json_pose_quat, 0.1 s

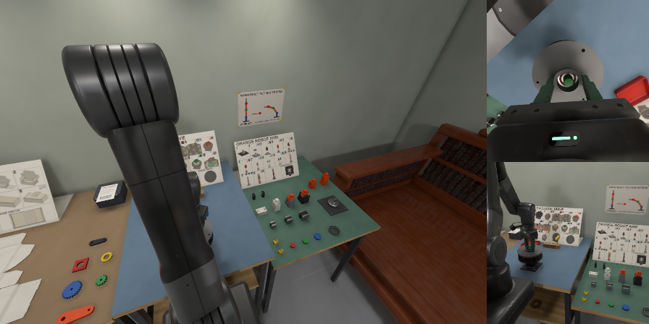R 375 7 129, 5 8 -100, 50 86 9, 55. Base. Camera -87 -29 740, 77 -27 -58, -33 -94 0
{"arm": {"position": [0.375, 0.007, 0.129], "rotation": [0.012, 0.258, 0.965, 0.045], "gripper": 0.055}, "base": [0.000, 0.000, 0.000]}

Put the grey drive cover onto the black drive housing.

{"arm": {"position": [0.376, 0.009, 0.128], "rotation": [0.011, 0.258, 0.965, 0.041], "gripper": 0.045}}
